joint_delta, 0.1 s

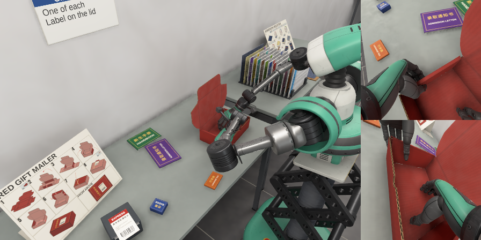R joints 98 34 -122 99 70 -22 22, 490 -23 17, 1 1 -100, 56 83 2, 84, tips 15 -3 124, 21 95 126, 4 96 125, -13 96 121, -27 96 107. L joints 68 48 -87 119 42 -91 172, 449 137 37, 37 -39 -84, -6 -91 40, 13, tips 16 -32 123, 21 -60 124, 4 -61 124, -12 -59 121, -28 -61 109. Torso joints 251. Base. Camera -134 970 930, 58 -56 -59, -72 -69 -6

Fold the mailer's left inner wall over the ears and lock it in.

R482507504497463516522485t505509502i500499500m500499500r500500500l500501499 L500494499495501498501487t504472488i499512496m500505499r500502500 B500500500
